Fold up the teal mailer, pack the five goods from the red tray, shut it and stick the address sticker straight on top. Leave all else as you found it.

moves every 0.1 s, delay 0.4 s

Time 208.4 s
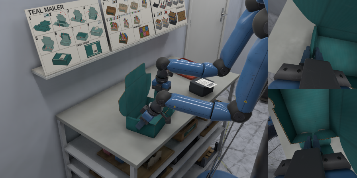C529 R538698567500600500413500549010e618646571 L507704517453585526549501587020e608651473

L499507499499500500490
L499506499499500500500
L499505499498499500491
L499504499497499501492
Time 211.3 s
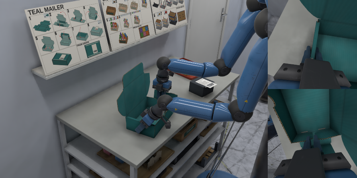C529 R539697567499600500413499549013e618646571 L506709515448583520549509587017e608651473

hold
L497519501
hold
L497519501
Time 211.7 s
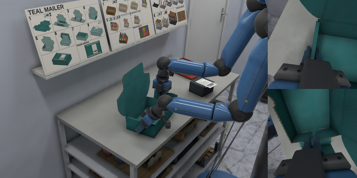C529 R539697567499600500413499549013e618646571 L506709515448583520549509587017e608651473

hold
L497519501
hold
hold
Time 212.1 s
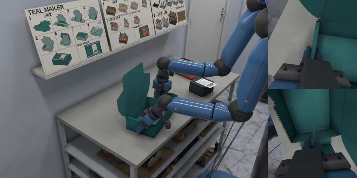C529 R539697567499600500413499549013e618646571 L506710515448583520549510587017e608651473

R498487504497505500500
R500473508494511501540
R503474511491518502540
R506482512488525503540
